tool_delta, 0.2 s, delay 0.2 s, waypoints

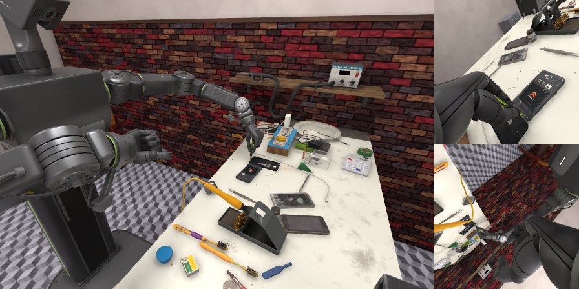R -103 242 406, 88 24 40, -46 29 84, 16, tips 14 20 91, 14 59 92, 5 37 62, -8 34 56, -18 33 50. L 154 480 827, -8 99 -12, -67 4 74, 0, tips 13 -29 104, 14 -46 106, 5 -38 53, -8 -34 48, -17 -32 45. Camera 558, 0 48 88, 100 0 0

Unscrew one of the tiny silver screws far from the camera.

R501499500501500501499t500499500i501500500m500500499r500500499l501500500 L503502501514497416500t503480492i504520490r500500500l500499500
